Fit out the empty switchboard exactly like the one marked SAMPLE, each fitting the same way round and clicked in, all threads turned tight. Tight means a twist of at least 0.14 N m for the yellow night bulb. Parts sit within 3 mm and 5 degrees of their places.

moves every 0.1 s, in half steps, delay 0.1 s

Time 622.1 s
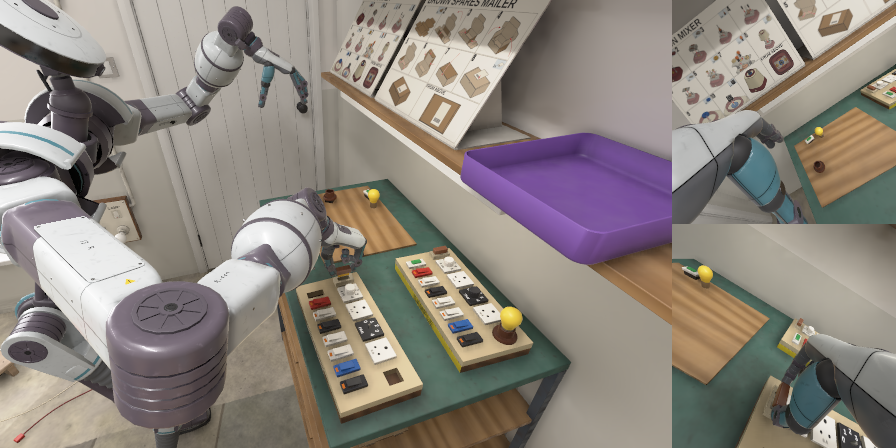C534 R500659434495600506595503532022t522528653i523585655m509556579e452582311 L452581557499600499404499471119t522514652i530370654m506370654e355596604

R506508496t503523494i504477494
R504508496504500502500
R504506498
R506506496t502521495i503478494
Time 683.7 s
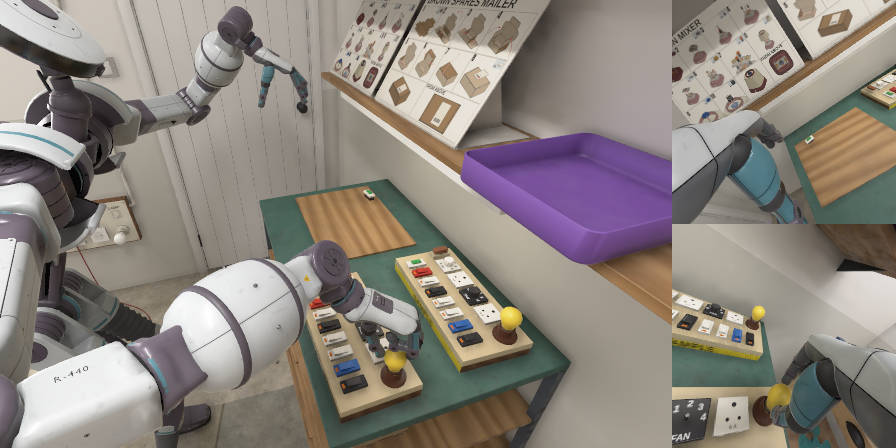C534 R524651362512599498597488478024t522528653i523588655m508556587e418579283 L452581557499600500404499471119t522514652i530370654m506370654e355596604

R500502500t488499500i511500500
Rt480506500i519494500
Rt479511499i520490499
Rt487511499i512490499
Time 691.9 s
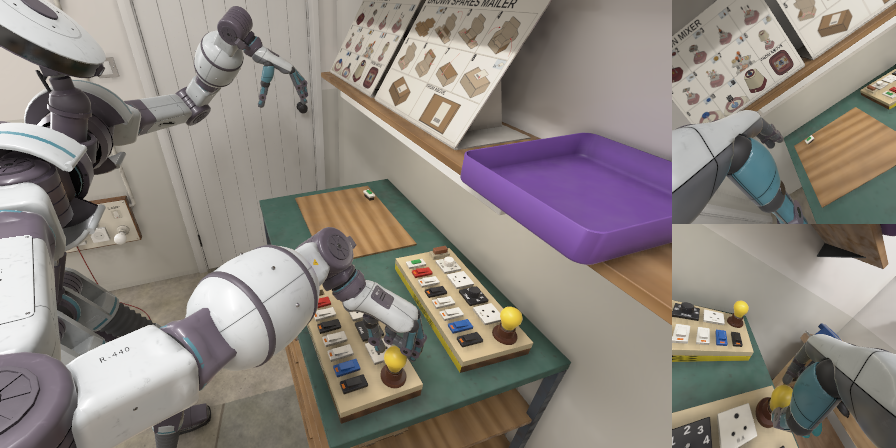C534 R525652364512599495589487456028t520525653i522591655m509555579e426581288 L452580557499600500404499471119t522514652i530370654m506370654e355596604

R519498536t501488500i500511500m500500508
R515500532t501488500i500511500m500500507
R507500520500498500500t500489500i500511500m500499506
R502500514500496500500t500491500i500508500m500500503
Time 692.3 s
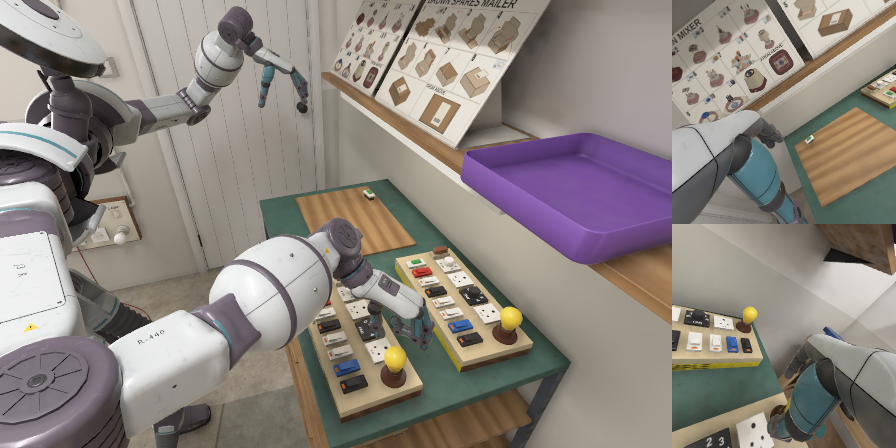C534 R529652372512599495589487456048t521511653i521605655m509555589e433582293 L452581557499600500404499471119t522514652i530370654m506370654e355596604

R499500528498490500500t500495500
R499500552496480502500m500500501e522496517
R500500584494470504500e537494531
R503500610494460504500e547498541
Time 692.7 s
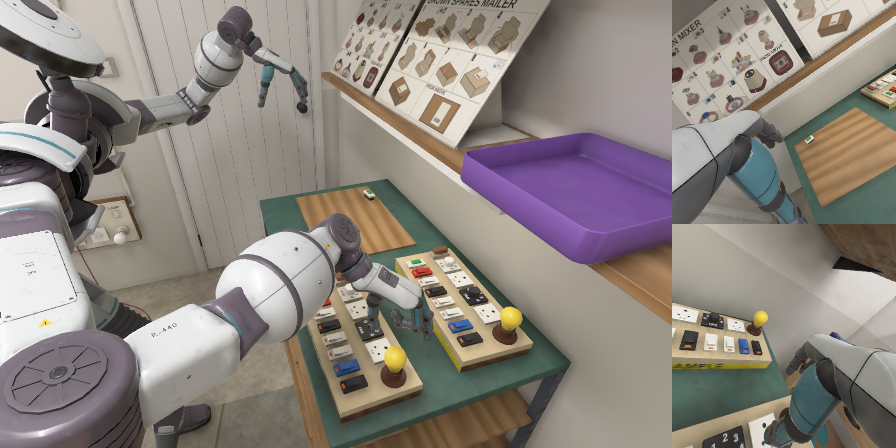C534 R529652379511599495592488464060t521503653i521613655m509554592e436582295 L452580557499600500404499471119t522514652i530370654m506370654e355596604

R501502626492456506500e557500553
R499502628492454504500e557500557
R499498630492452502500e555498559
R499500630492452502500e554500565
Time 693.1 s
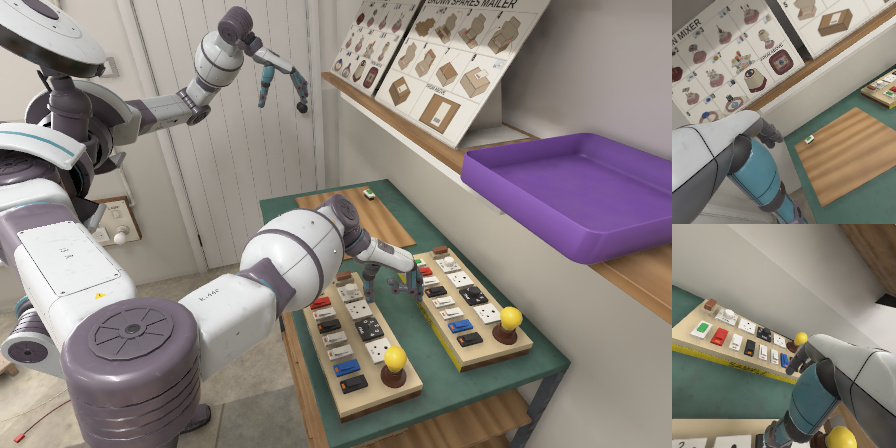C534 R529652404510599492599489495060t521503653i521613655m509554593e448581307 L452581557499600500404499471119t522514652i530370654m506370654e355596604

R499500630494452502500e554498571
R499500630494454502500e552496573
R497502630492454500500e550498577
R499498630492452498500e548496581
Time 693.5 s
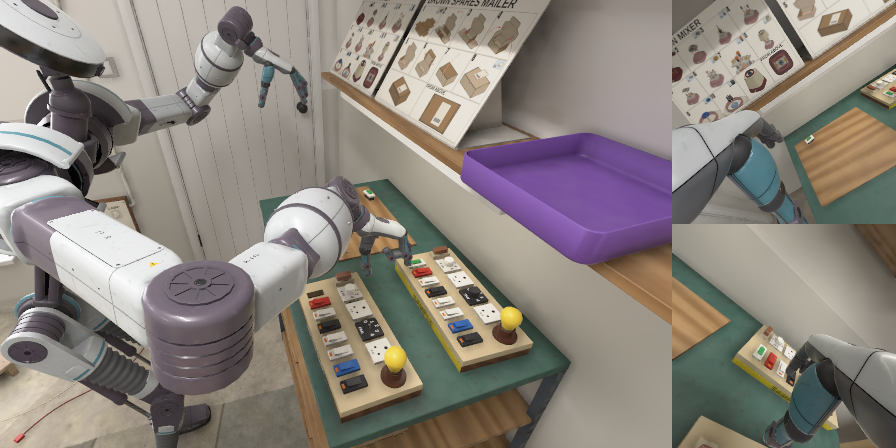C534 R529652432512599489595492530060t521503653i521613655m509554593e460581322 L452581557499600500404499471119t522514652i530370654m506370654e355596604

R499500630492452498500e544494583
R499502630494452498500e540494583
R499498630494452496500e538492589
R497504628494454496500e534496591
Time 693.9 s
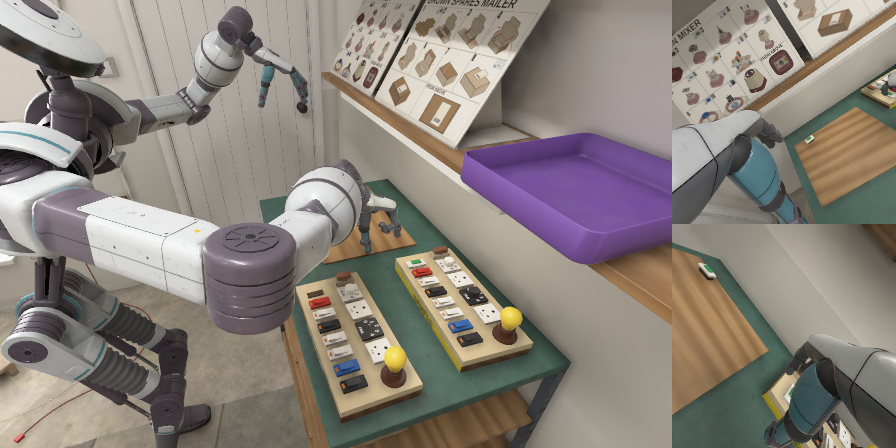C534 R529652456517598487581494558060t521503653i521613655m509554593e470579341 L452581557499600500404499471119t522514652i530370654m506370654e355596604

R497500630494454494500e530494593
R497498628494452494500e526492597
R497502628496452494500e522496599
R499500628496454494500e517494602
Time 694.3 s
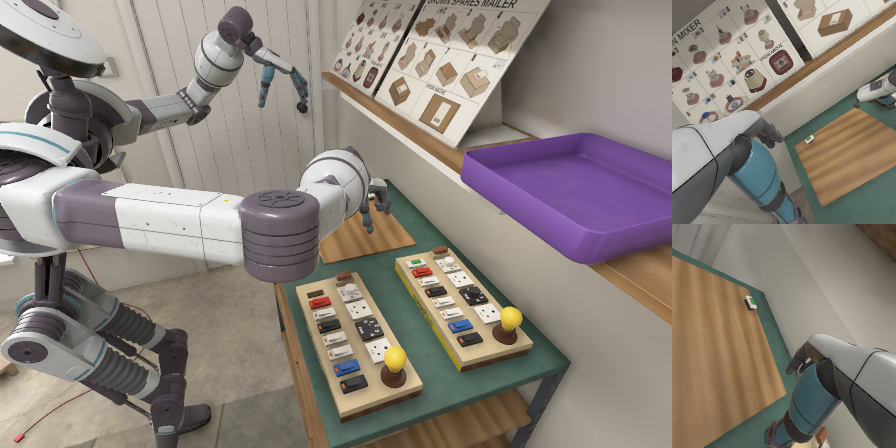C534 R528652487526596489552496585060t521503653i521613655m509554593e477577362 L452581557499600500404499471119t522514652i530370654m506370654e355596604

R497502626496454494500e511498602
R499500626498454492500e507502604
R499500628498454490500e501508606
R497504626498452492500e497520610
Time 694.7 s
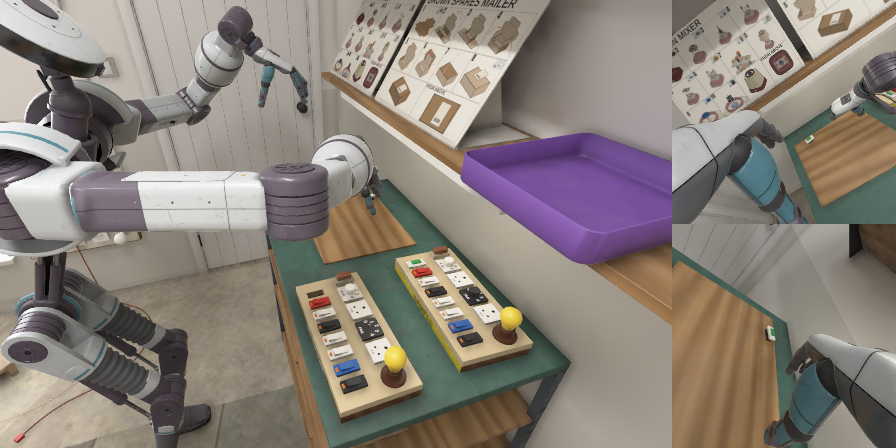C534 R528651515534594495520498598060t521503653i521613655m509554593e479576385 L452580557499600500404499471119t522514652i530370654m506370654e355596604

R499506626500452492500e489532612
R499514626502454490500e483550616
R499524624502456490500e473566619
R499538614502458492500e463574623
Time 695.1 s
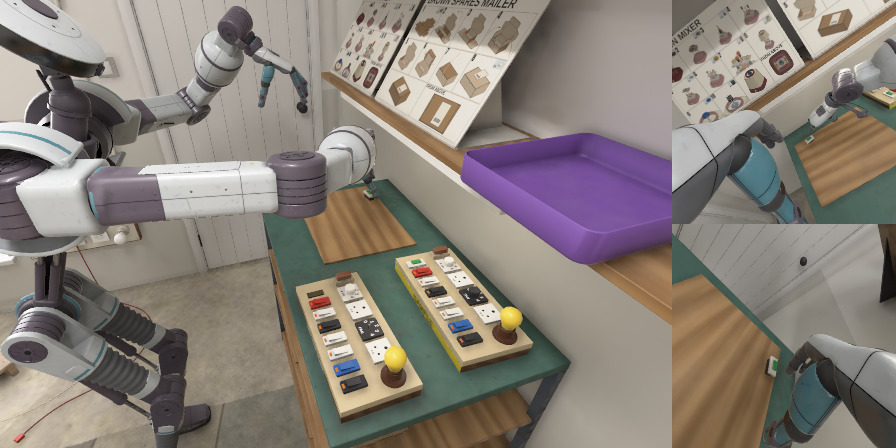C534 R528653543539592507485499599060t521503653i521613655m509554593e477583410 L452580557499600500404499471119t522514652i530370654m506370654e355596604

R500540592502466492500
R500540566502476494500
R499532536502486496500
R500522512
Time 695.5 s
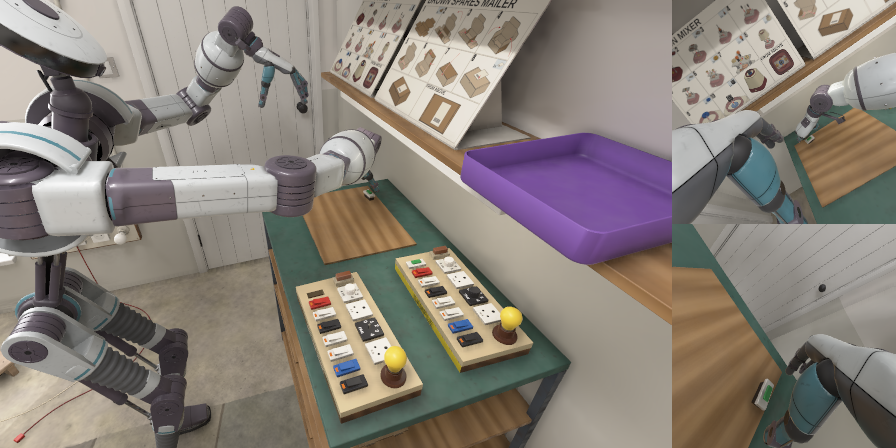C534 R528661564540590518460500592060t521503653i521613655m509554593e469596433 L452581557499600500404499471119t522514652i530370654m506370654e355596604

R502510500
R502506498
hold
hold
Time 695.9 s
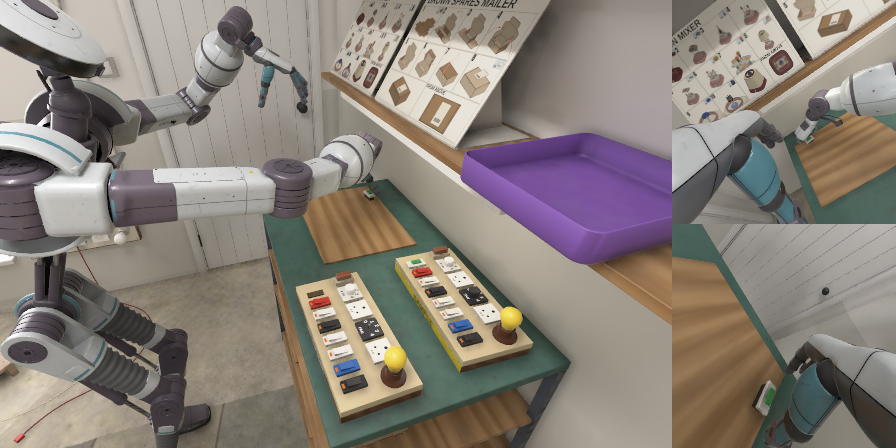C534 R528664565541589519458499591060t521503653i521613655m509554593e467599436 L452580557499600500404499471119t522514652i530370654m506370654e355596604

hold
hold
hold
hold
R500518498t500505500i500496500
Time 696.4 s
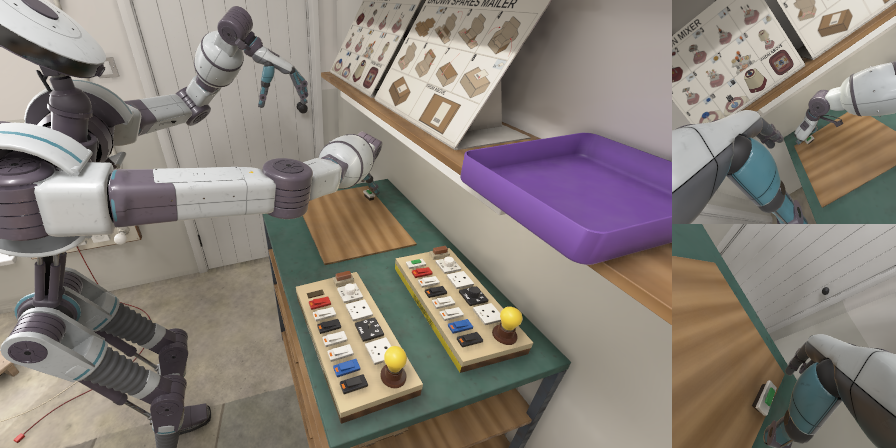C534 R528664565541589519458499591060t521503653i521613655m509554593e467599436 L452581557499600500404499471119t522514652i530370654m506370654e355596604

R500536496500500498500t500508500i500493500
R500542496t500511500i500490500
R500532498t500511500i500490500
R500520500t500511500i500489500
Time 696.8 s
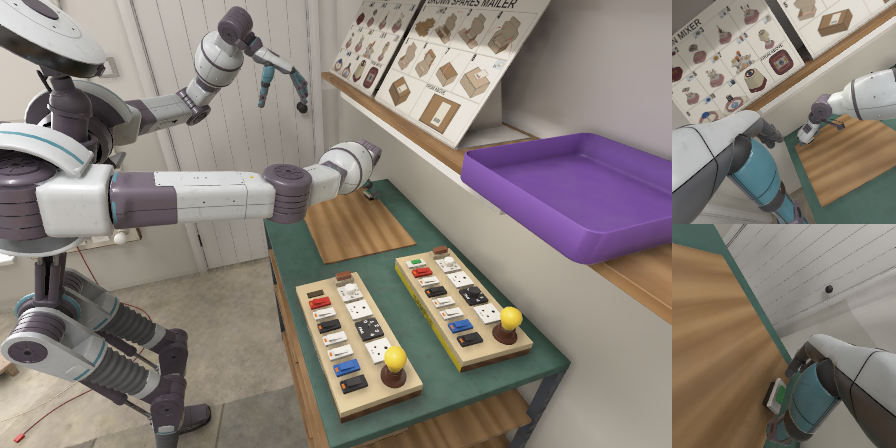C534 R528671565542589519458500591047t522512653i521604655m509554593e466602436 L452581557499600500404499471119t522514652i530370654m506370654e355596604

R500510500t500510500i500489500
Rt500509500i500495500
Rt500502500i501495500
Rt500501500i500495500
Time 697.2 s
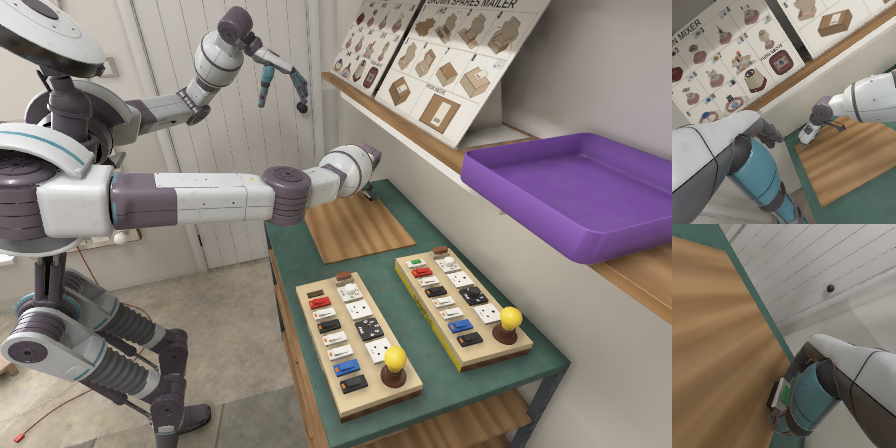C534 R528672565542589519458500591032t521522653i521594655m509554593e466604436 L452581557499600500404499471119t522514652i530370654m506370654e355596604

Rt501512498i502483497m500500497
Rt502525495i504474494m500499496
R500498500t502529493i504472492m500499496
R500488500t503531492i505470492m500500496
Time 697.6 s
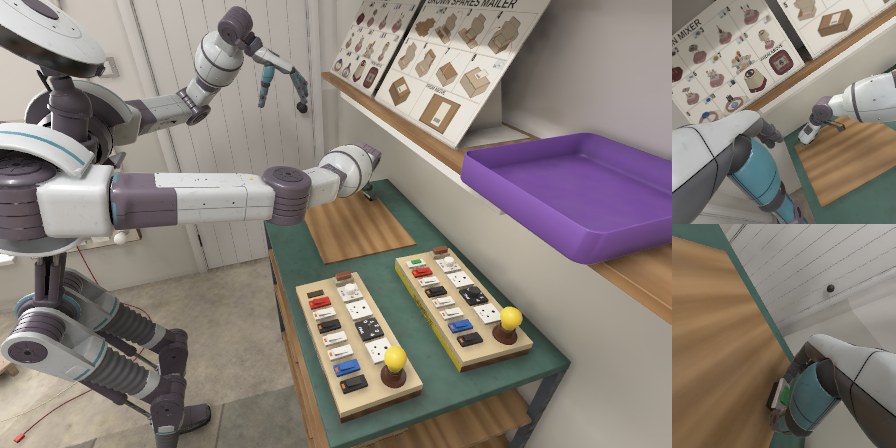C534 R528673565542589519458500591029t521523653i522591654m509554590e466604436 L452581557499600500404499471119t522514652i530370654m506370654e355596604

R500474500t502530493i504471493m500500496e508478494
R498454494500498500500t502529494m500500496e514468484
R496438484500496500500t502527494i503473493m500500496e521464471
R487436460500488502500t502524495i503476494m500500496e530470441
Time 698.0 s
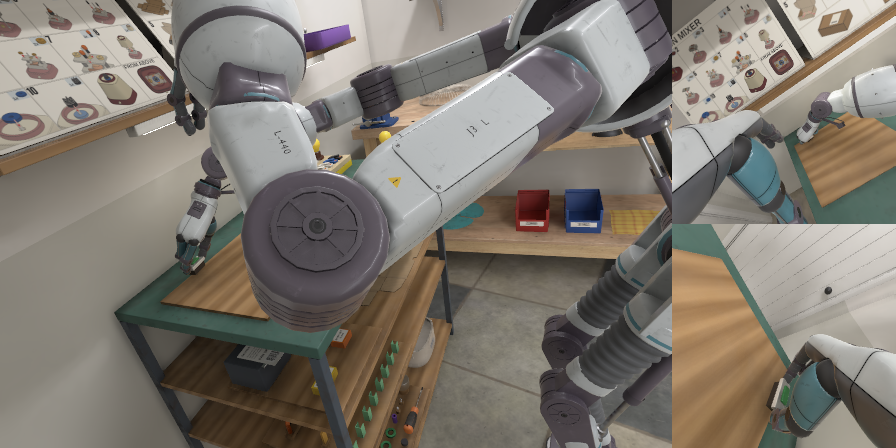C525 R384609473456589514470500405029t521523653i522591655m509554586e516542528 L445522427501600500590499457119t522514652i530370654m506370654e485538326

R561444537499480498500t502520496i503479496m500500496e534478587
R587464554500472500500t502518497i503482497m500501497e551496607
R603478564500466500500t501517497i502483497m500501498e563508612
R614498568497462497500t501516498i502483497m500502498e571522606
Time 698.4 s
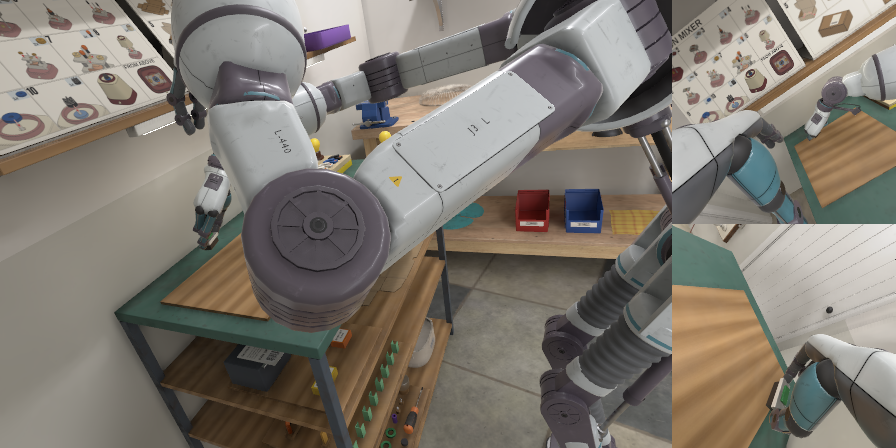C525 R396597479454588508483500402029t522523653i522591655m509554581e523537546 L445522427501600500590499456119t522514652i530370654m506370654e485537326

R614500568497462497500t501515498i502484497e573522596
R613502566500462497500e573520585
R613502566500462497500e573518577
R614502568499462496500e573516569
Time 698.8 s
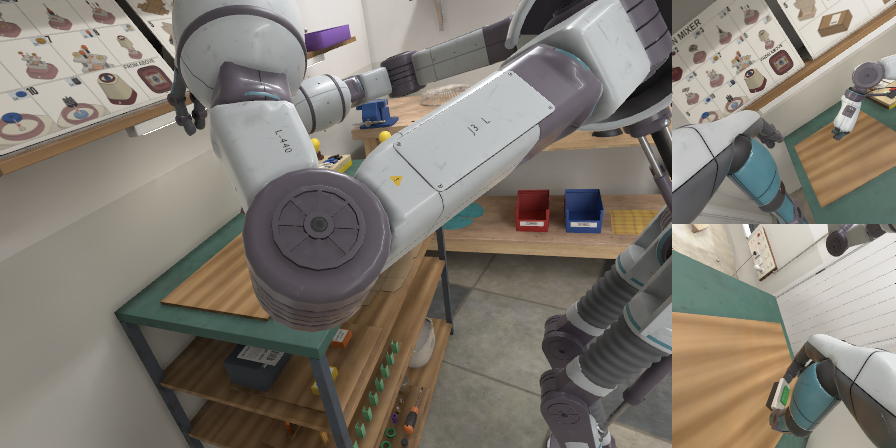C525 R423596495453588495513501401031t522522653i522591655m509556579e539541568 L445522427501600500590499456119t522514652i530370654m506370654e485538326

R613502569499462496500e574514563
R613500569499460496500e571508557
R614504568499460496500e570506553
R611502567500462497500e572502549
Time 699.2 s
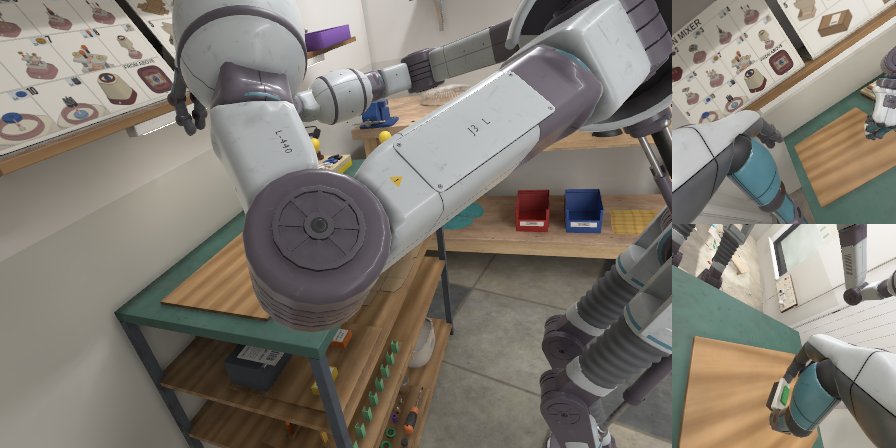C525 R448597509457588482540501408031t522522653i522591655m509556579e556543583 L445523427501600500590499456119t522514652i530370654m506370654e485538326

R611500567500462497500e571498545
R613502566499462496500e571496542
R613502566499462496500e570496538
R611502567500462497500e570494535
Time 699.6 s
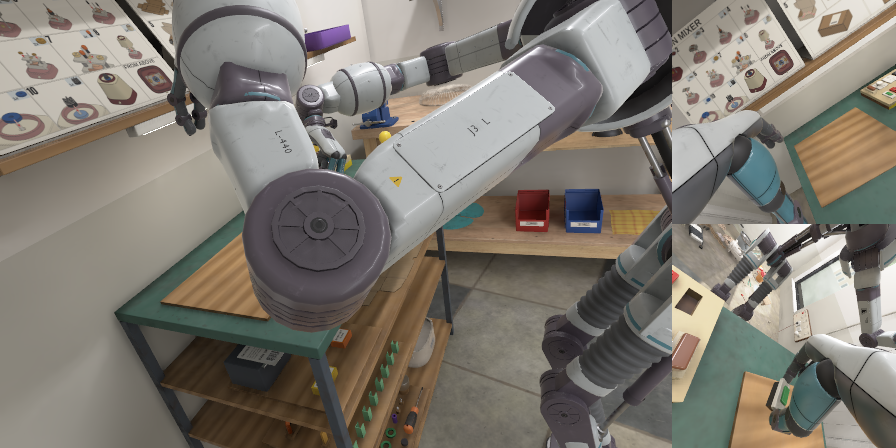C525 R473597522463588471563501423031t522522653i522591655m509556579e572543593 L445522427501600500590499456119t522514652i530370654m506370654e485538326

R611502567500462497500e570490532
R613502566500460497500e570490529
R610502566500462497500e568488526
R599508559502466496500e561490521
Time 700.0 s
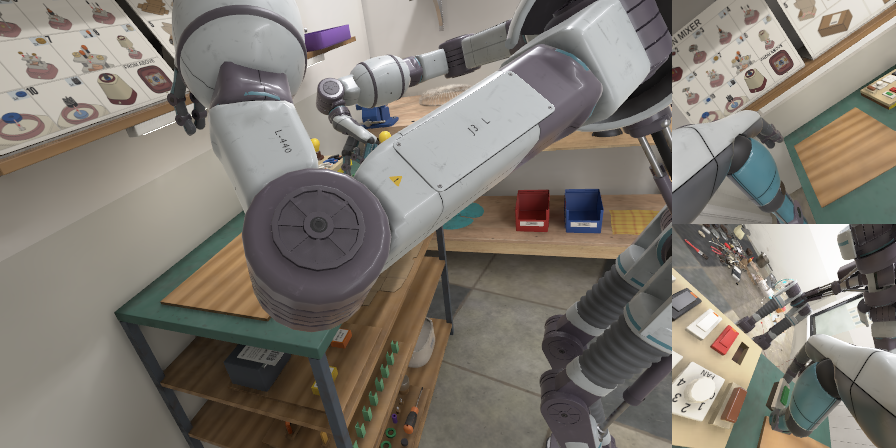C525 R497596536472588462582502443031t522522653i522591655m509556579e589541601 L445522427501600500590499456119t522514652i530370654m506370654e485538326

R586514550502470496500e553494515
R559520534500478497500e533500508
R533526519500488497500
R514524507500494497500
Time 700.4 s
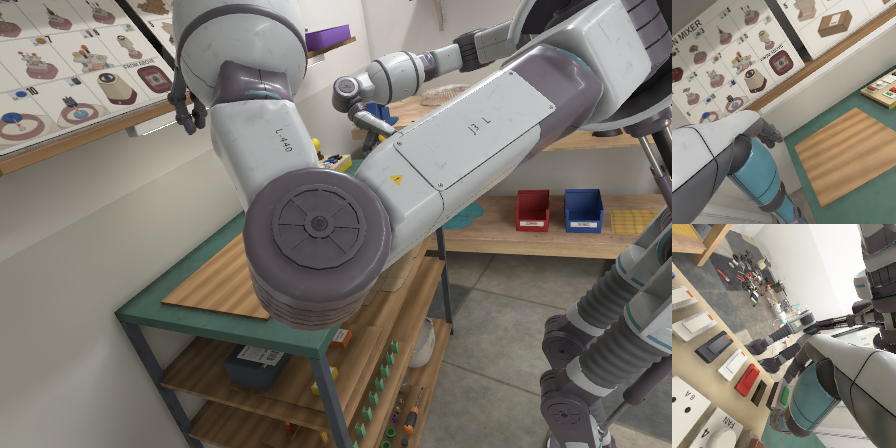C525 R512599545479589459591502458031t522522653i522591655m509556579e601540605 L445522427501600500590499456119t522514652i530370654m506370654e485538326

R503516503
R498510501
hold
hold
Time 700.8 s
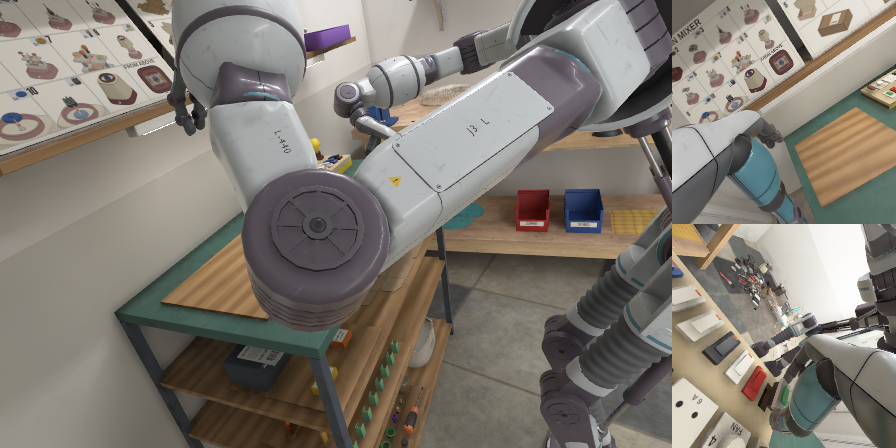C525 R514603546481589458592501460031t522522653i522591655m509556579e602541605 L445522427501600500590499457119t522514652i530370654m506370654e485538326

hold
R500502500507500499500
R499506498519502497500
R497508497527504495500
R497506497530502495500
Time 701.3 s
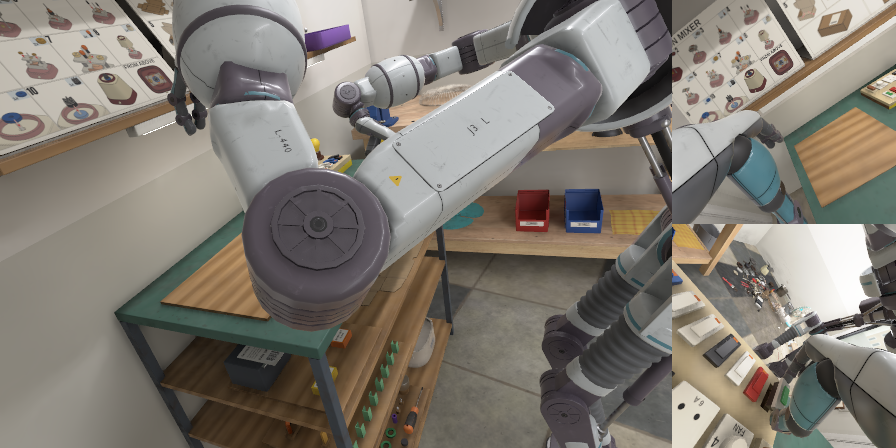C525 R514604546482592466591503460031t522522653i522591655m509556579e601541604 L445522427501600500590499457119t522514652i530370654m506370654e485538326

R496506495524500497500
R500508494516500497500
R502508496
R502508496
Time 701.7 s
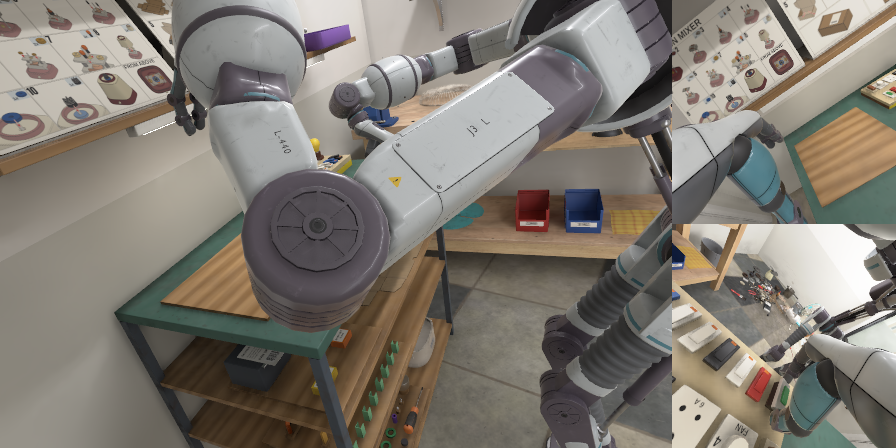C525 R514606545484597481591507460031t522522653i522591655m509556579e596540604 L445522427501600500590499457119t522514652i530370654m506370654e485538326

R502506493e498496501
R502506490500500500500t502517497i502484497
R501504492
R500506497493500501500
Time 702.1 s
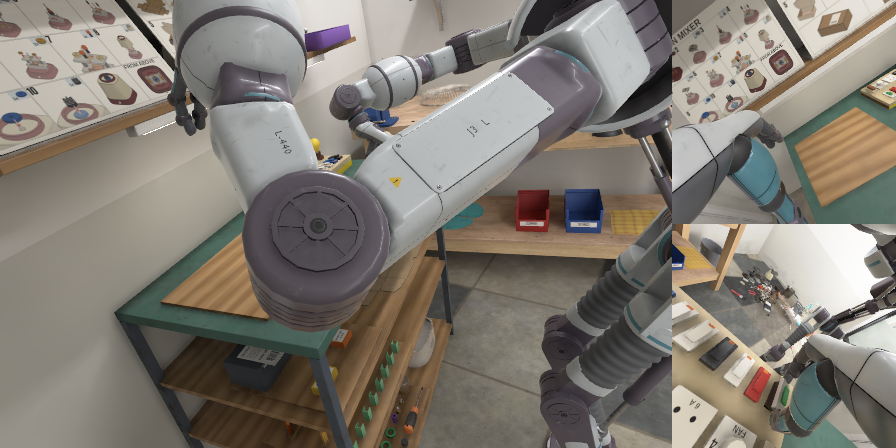C525 R514607544484597481591507460031t522522653i522591655m509556579e595539604 L445522427501600500590499457119t522514652i530370654m506370654e485538327

R502508506480500501500t501519497i502483497
R505510512473500502500t501520496i502482496
R502512511473500502500
R501512510477500501500t501519497
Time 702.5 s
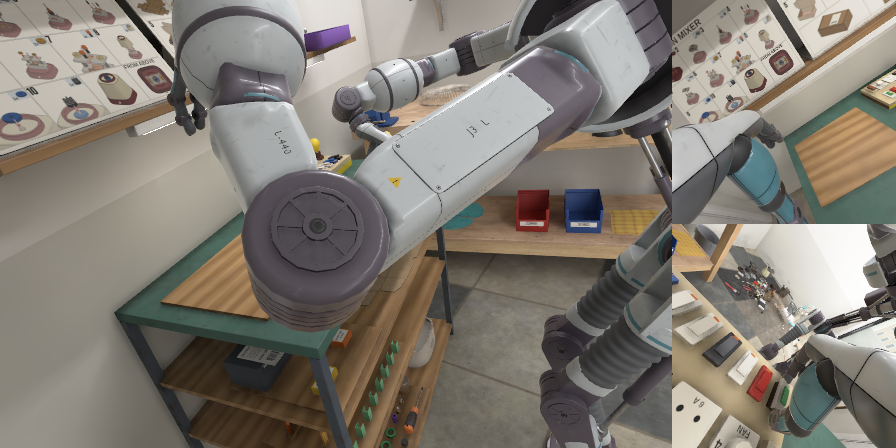C525 R514608545483594471591503459031t522522653i522590655m509556579e598542604 L445522427501600500590499457119t522514652i530370654m506370654e485538327

R501510507486500502500t501520497
R501510504t502521496i503481496
R500510503
hold
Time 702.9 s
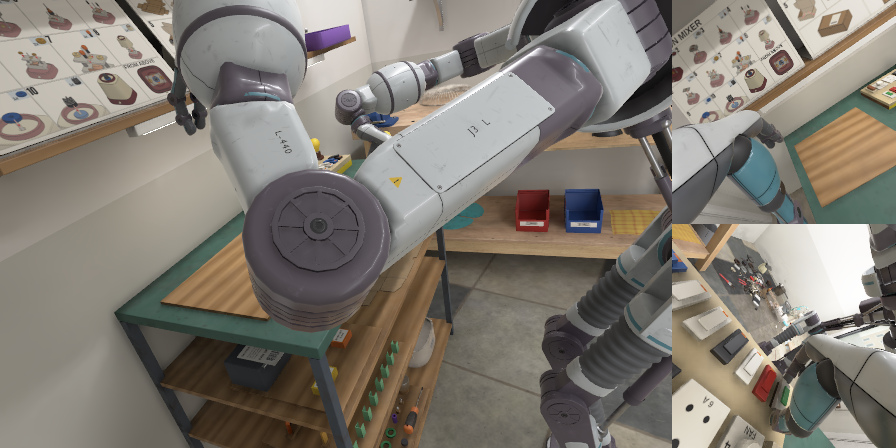C525 R514609546482590460591500459031t521522653i522590654m509556579e601544604 L445522427501600500590499457119t522514652i530370654m506370654e485538327

hold
Rt503516497i502484497
R498508501t501506499i501494499
R498506501t500499500i500501500
hold
R501504502t500499500i500501500
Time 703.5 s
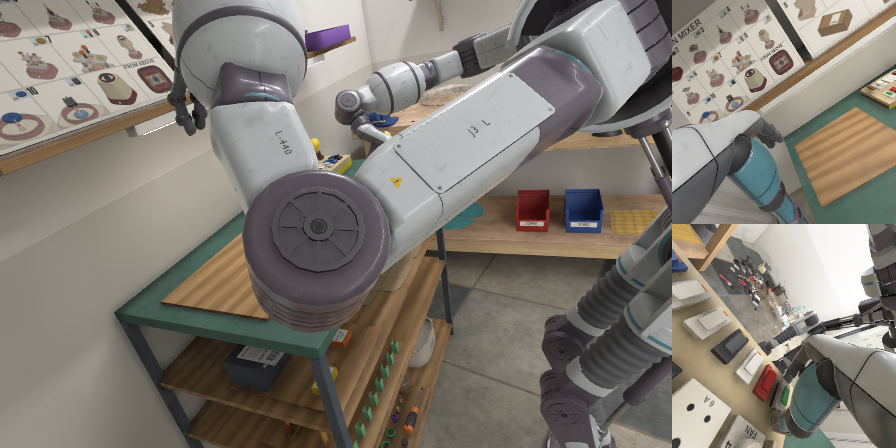C525 R514609546482590460591500459032t520521653i522591654m509556579e601544604 L445522427501600500590499457119t522514652i530370654m506370654e485538327

R500498500i500501500
R500476500t501498500i500503500e500484503
R498452501500502500500t501494500i500507500m500499503
R497448503506508500500t501491500i500510500m500498508
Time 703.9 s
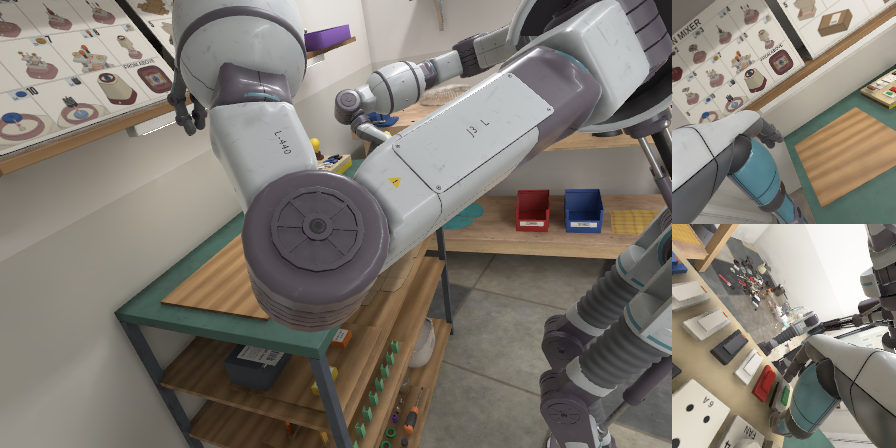C525 R514607546483590460591500459035t520520653i522593654m509556579e601543604 L445523427501600500590499457119t522514652i530370654m506370654e485538327

R497460503511516501500t501494500m500498509
R491476511527534500500t500497500m500499509
R485492519541554499500m500501506e515470508
R480498517546558498500m500501504e504470505
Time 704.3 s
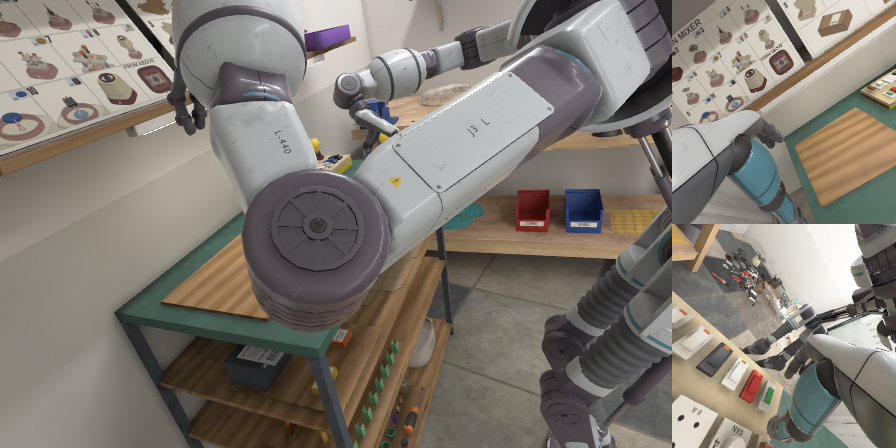C525 R513599548477594473585505447046t522512653i522603654m509553588e603538606 L445522427501600500590499457119t522514652i530370654m506370654e485538327

R479498516543554495500e487476501
R481498514536544493500m500500501e476482497
R484502512529536491500m500500501e472488495
R488502508520524493500
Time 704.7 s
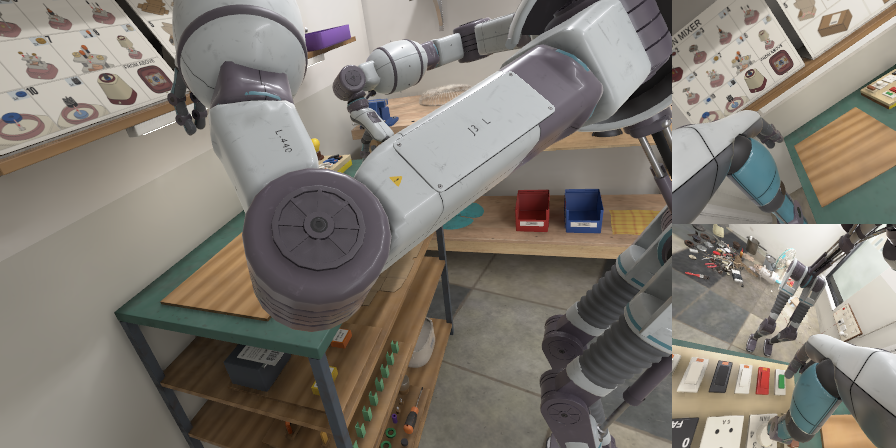C525 R509599553479597512559523423047t521512653i522603654m509554592e601533606 L445523427501600500590499457119t522514652i530370654m506370654e485538326

R494506505513514497500
R498512504507508499500
R500520500
R500526500
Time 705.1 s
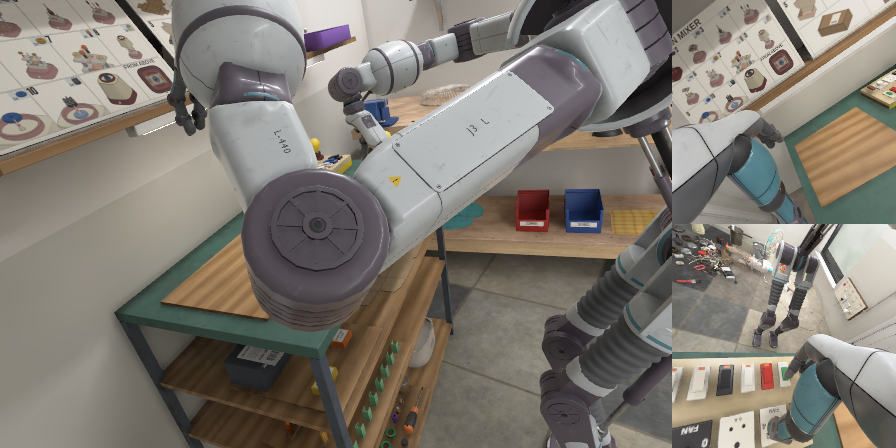C525 R507600555485595526549530418047t521512653i522603654m509554593e598532605 L445522427501600500590499457119t522514652i530370654m506370654e485538326

R500524500
R498524501
R498526504i499503501
R497526505
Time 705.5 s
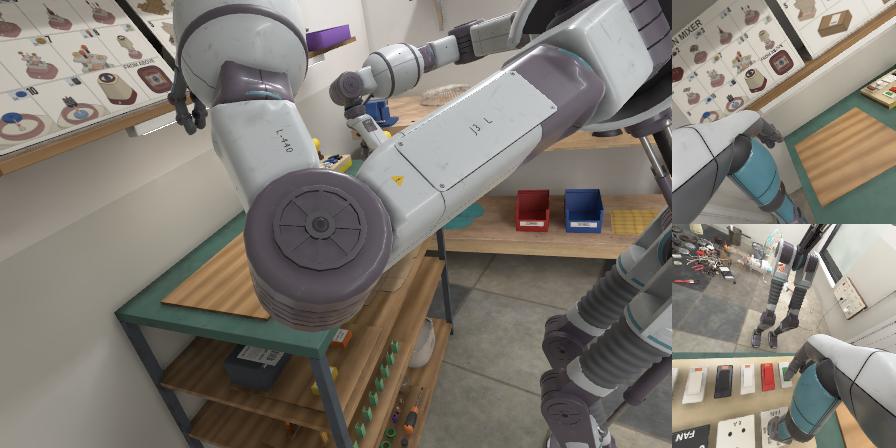C525 R508602554485596525549529418046t521512653i522601654m509554593e597533605 L445522427501600500590499457119t522514652i530370654m506370654e485538326

Ri499506501
Ri499507501
Ri499509501
R497522508t500503501i499501501
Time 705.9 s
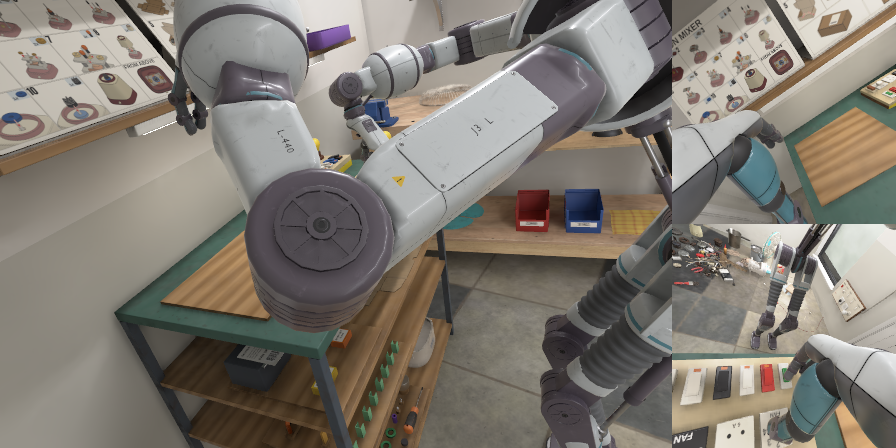C525 R508602554486596524550527418045t521512653i522599654m509554593e597534605 L445522427501600500590499457119t522514652i530370654m506370654e485538326

R499514508504502502500t500507500i499496500 L496502498e506492489
R505498509503506503500t500509500i500492500 L497504487e518482471
R515468511498514501500t500511500i501488500 L496506459e543470436
R529434512493524498500t500511500i501488500 L498510430500502500500e566470414
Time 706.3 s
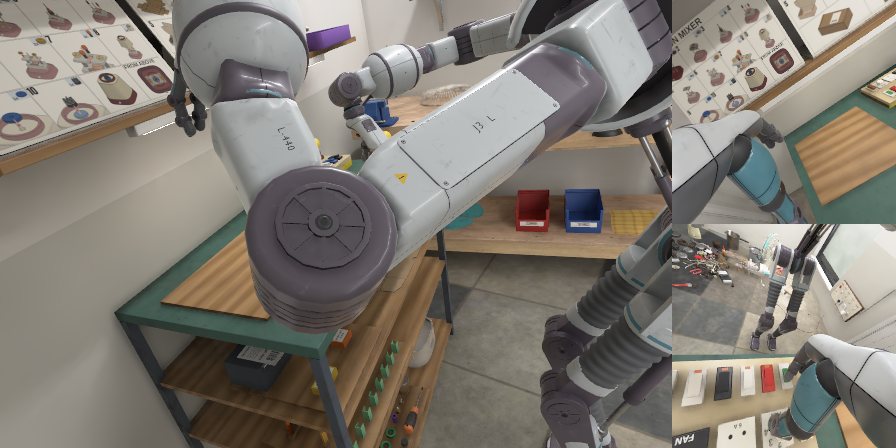C525 R508602555487596523548527417037t521518653i521596655m509554593e598534605 L445523425501600500590499457119t522514652i530370654m506370654e486536324

R539414511489530496500t500510500i501495500 L499512408e586466401
R543412510486534496500t500508500i500495500 L502516398501502502500
R540418513485534497500t501504499i501492499m500500499e566470512 L497518402501502502500
R537426515485532497500t500499500i500499500m499500500e566472509 L496518410500502500500
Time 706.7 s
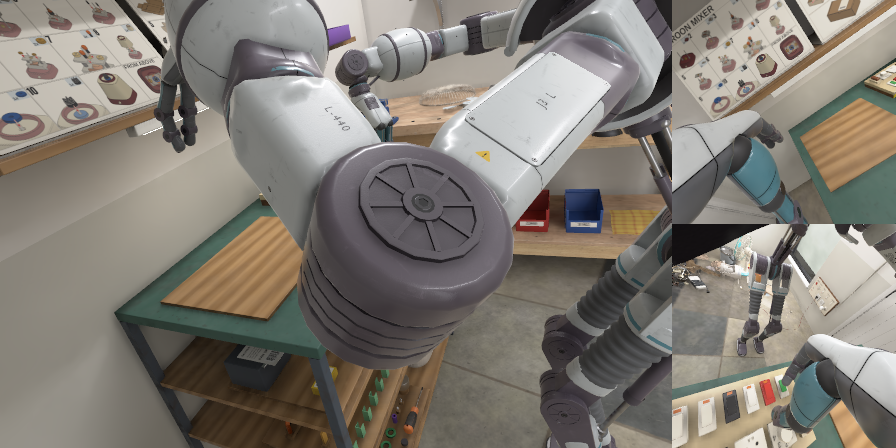C525 R516586557493598518530519407020t521530653i522586655m509554593e610528608 L444526408500600500589500455119t522514652i530370654m506370654e504528304

R536430517483530496500t500501500i500501500m500500501e561478506 L494516417
R537428515485528497500t501506499i501495499m500500499e562480504 L496512419500502500500e616402439
R536428514486528499500t501516497i502484496m500500496e564482503 L497516418e607418455
R529434509487522501500t500501500i500501500m500499500e554482501 L498512430
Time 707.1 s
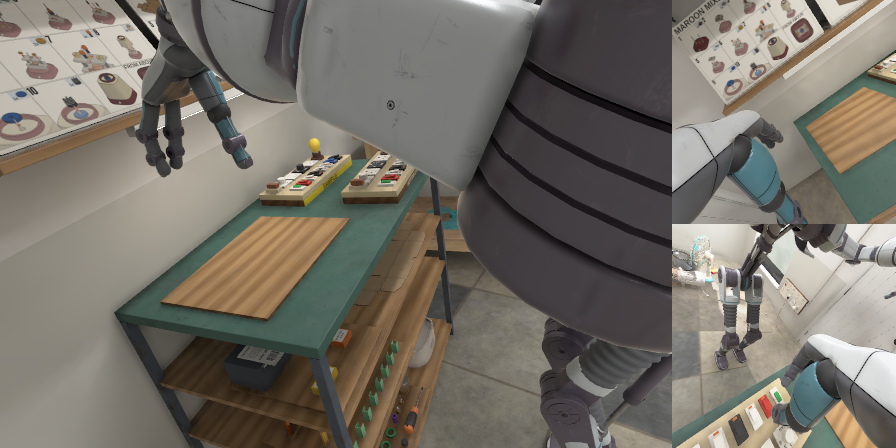C525 R524570560498600508508508401016t522532653i523582654m508554593e624523610 L443529389500600499589499454119t522514652i530370654m506370654e528509287

R518452506492514499500m500500502 L499508459
R505476503496506498500t499492502 L497506484
R497494503i499504501 L495504497
L496502501500500500500
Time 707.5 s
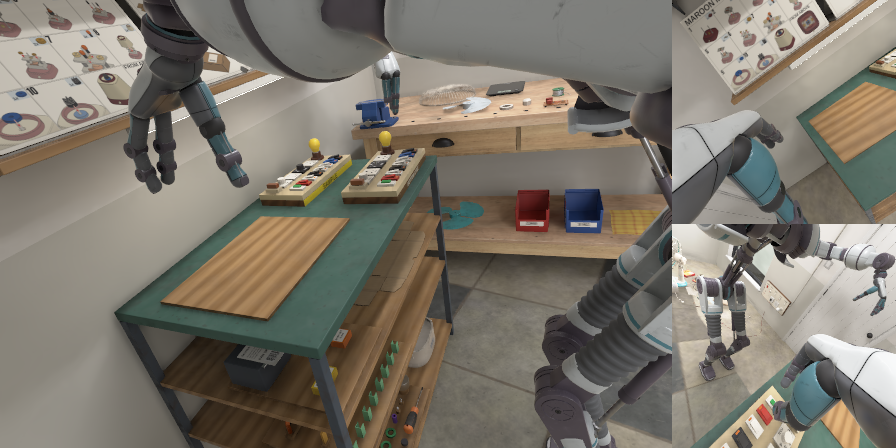C525 R529559561498600502496502400014t521534653i523582654m508554593e632520610 L444531379500600500589500454119t522514652i530370654m506370654e540501283

L500500500
hold
hold
hold
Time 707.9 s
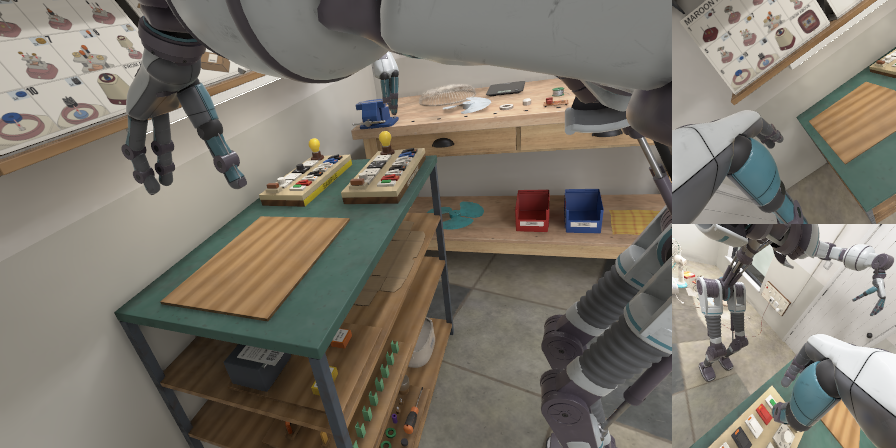C525 R528560561499600502497502400016t521532653i523584655m509554593e631520610 L443531379500600500589500454119t522514652i530370654m506370654e541501283

B495497502
B486491504
B476485507
B467479510
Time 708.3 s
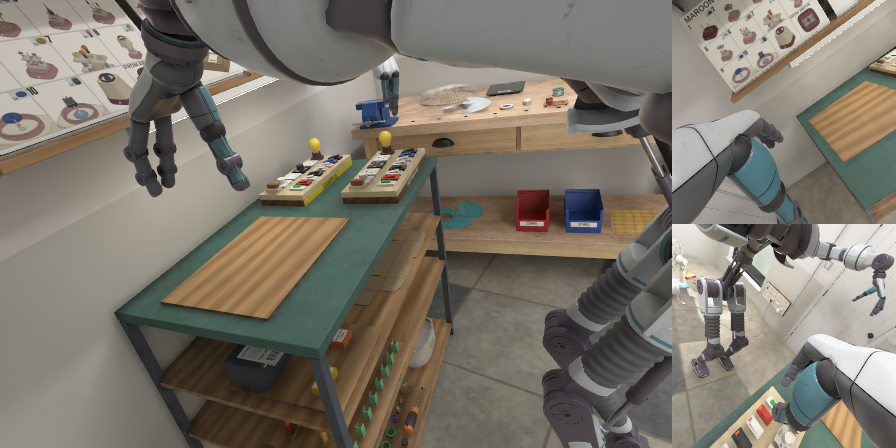C525 R528560561499600502497502400016t521532653i523584655m509554593e633520610 L444532379500600500589500454119t522514652i530370654m506370654e544501283

B458473513
B452469515
B448466517
B446465518
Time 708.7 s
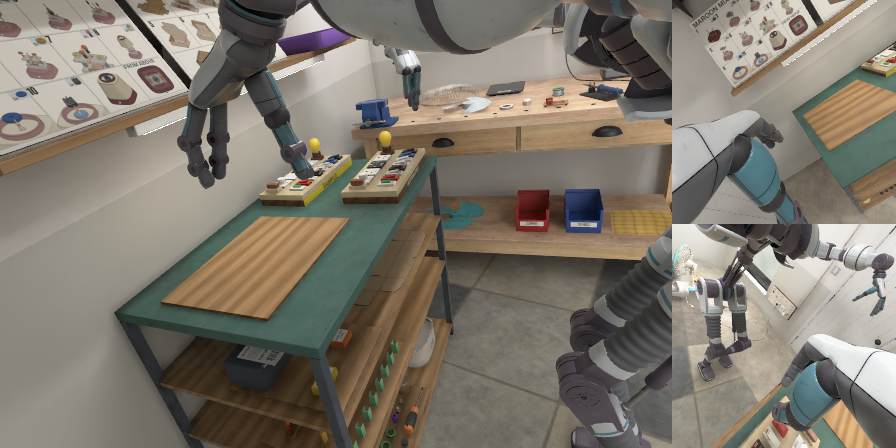C525 R546560560499600502501502400016t521532653i523584655m509554593e647520613 L468531375500600500590500457119t522514652i530370654m506370654e570501283

B445464518
B446465517
B448467516
B453470515
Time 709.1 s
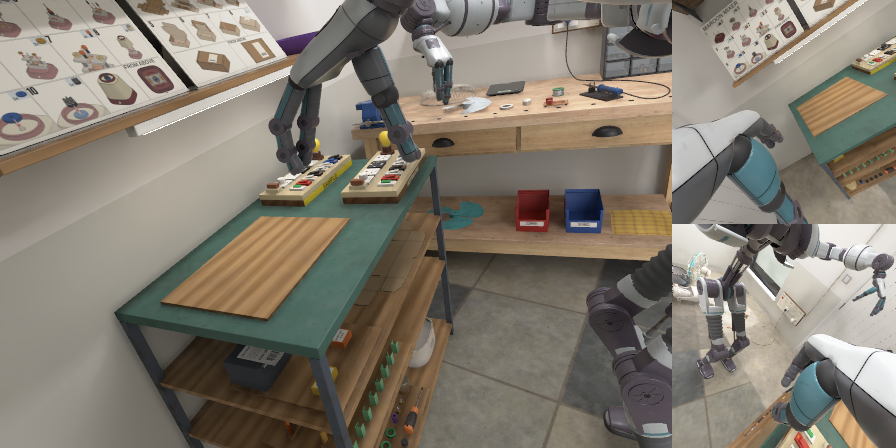C525 R564560560498600502506502400016t521532653i523584655m509554593e665520618 L496531371500600500592500462119t522514652i530370654m506370654e606501284

B459474513
B467479510
B476484507
B486491505
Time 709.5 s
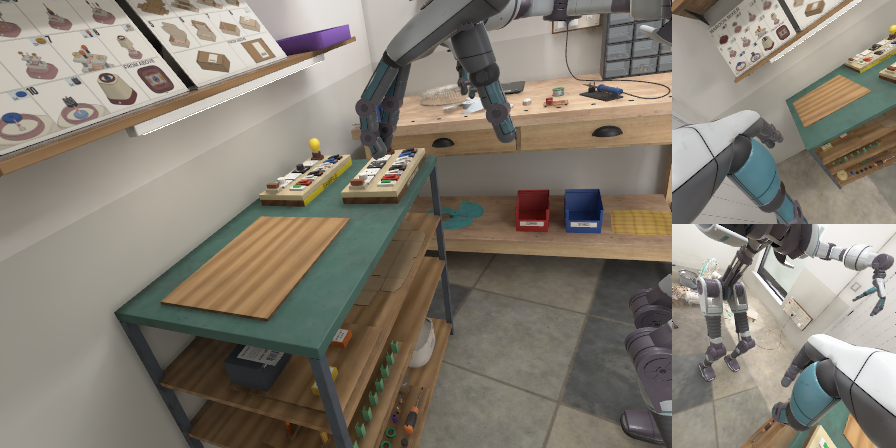C525 R583559561498600502510502400016t521532653i523584655m509554593e679520623 L522531369499600500594500466119t522514652i530370654m506370654e633500287

hold
hold
hold
hold
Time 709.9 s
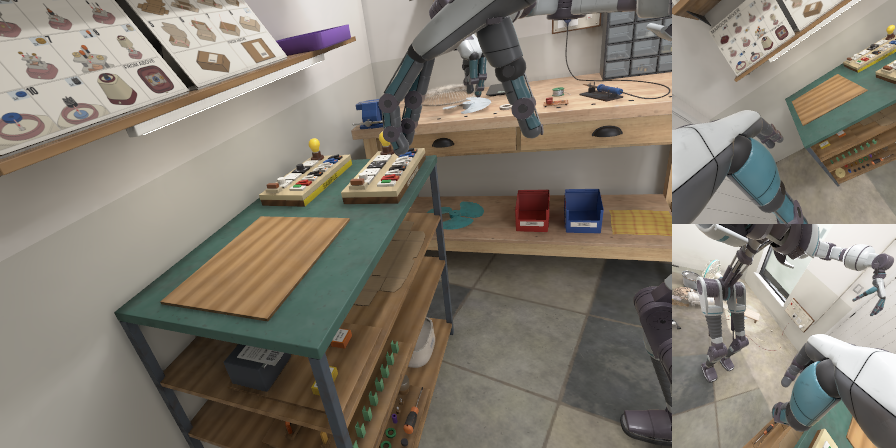C525 R587559561498600502511502401016t521532653i523584655m509554593e682520624 L529531369499600500594500467119t522514652i530370654m506370654e639500287

hold
hold
hold
hold
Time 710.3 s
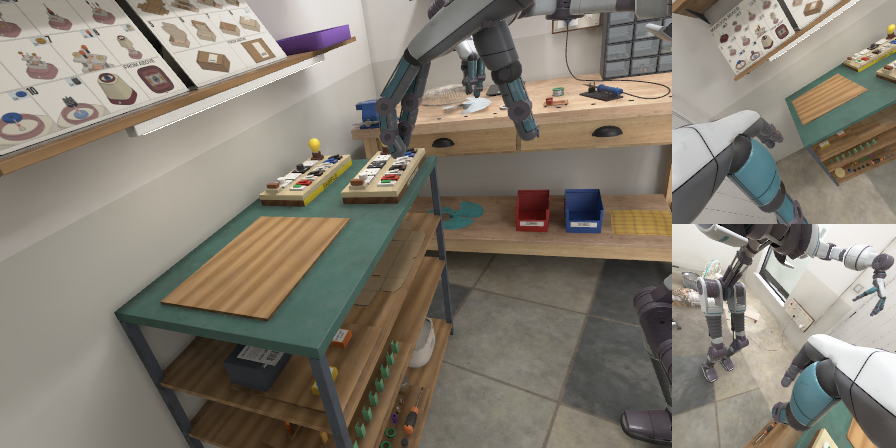C525 R587560561498600502511502401016t521532653i523584655m509554593e682520624 L528531369500600500594500467119t522514652i530370654m506370654e638501287

hold
hold
Rt500513500i504507499m499496502
Rt502524495i504516502m499501507
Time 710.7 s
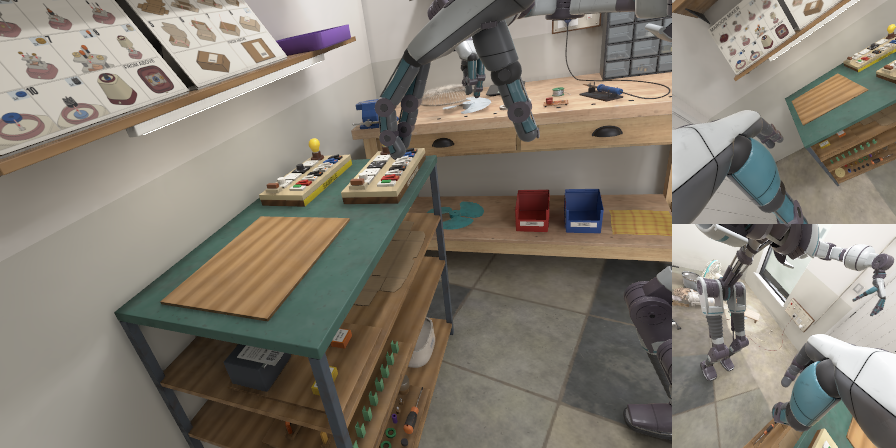C525 R586560561498600502511502401016t521532653i523584655m509554593e682520624 L528531369500600500594500467119t522514652i530370654m506370654e639501287

Rt503525494i504516502m499503509
Rt505525491i505516501m500504509
Rt503518493i505516499m500504509
Ri504516499m500505509
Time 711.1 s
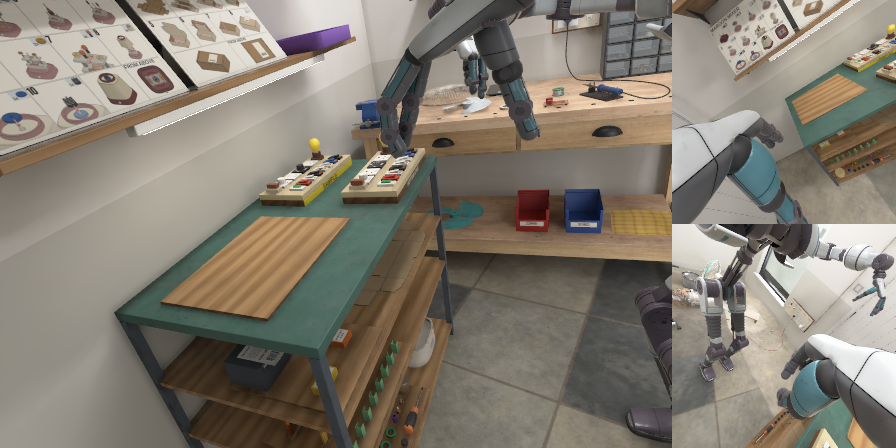C525 R587560561498600502511502401000t524559648i528601657m507556602e682520624 L528531369500600500594500467119t522514652i530370654m506370654e639501287

Rt501505498i503516498m499506509
Ri502516497m499506509
Ri501516496m500507508
Ri501516495m500507508
